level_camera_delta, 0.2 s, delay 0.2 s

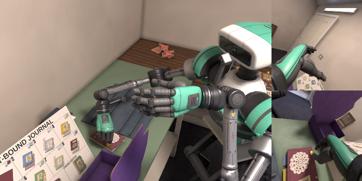R -76 912 918, 0 100 0, 29 0 -96, 5, tips 16 33 123, 16 61 124, 6 44 73, -10 41 65, -22 39 59. L 50 370 563, -89 11 44, 45 22 86, 96, tips 15 12 123, 21 -106 124, 4 -106 125, -13 -107 122, -28 -104 102. Base. Camera 979, 3 56 83, 100 -6 0

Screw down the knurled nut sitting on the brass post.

R500515500500488501508t499494502i499505501m500500501r500500501l500500501 L501500500500500500500
